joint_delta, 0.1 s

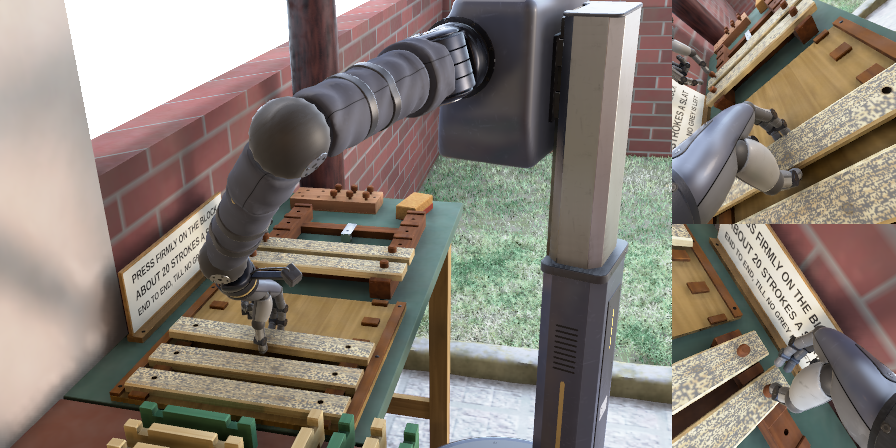R joints 61 8 -86 78 43 -52 33, 542 119 74, 0 0 -100, 71 71 0, 22, tips 16 29 124, 24 66 125, 6 66 125, -10 41 65, -22 40 58. L joints 74 89 -123 105 133 -32 -99, 303 383 22, 0 0 -100, -28 96 0, 45, tips 15 -17 124, 24 -76 125, 7 -76 125, -10 -41 62, -21 -39 57. Torso joints 775. Base. Camera -424 1211 691, 52 -76 -39, -83 -55 -5

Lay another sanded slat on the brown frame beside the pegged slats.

R479496493474487524493501t500498500i500500500m500500500r500500500l500500501 L517529525526452466555485t502477495i499513498m499513497r500500497l501499498 B500500500
